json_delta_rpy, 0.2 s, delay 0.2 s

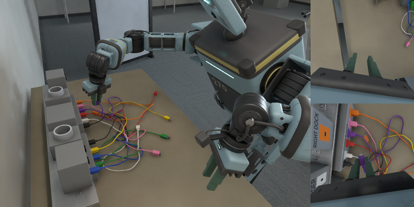R 605 -264 121, 10 -26 -96, -93 -38 1, 16. L 446 353 196, 27 -11 -96, -34 -94 1, 32. Base. Camera 739 675 680, -34 -77 -53, -91 41 0

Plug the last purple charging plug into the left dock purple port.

{"right": {"position": {"x": 11.5, "y": 50.3, "z": 4.5}, "rotation": {"roll": -1.4, "pitch": -1.4, "yaw": 14.0}, "grip": 0.07}}
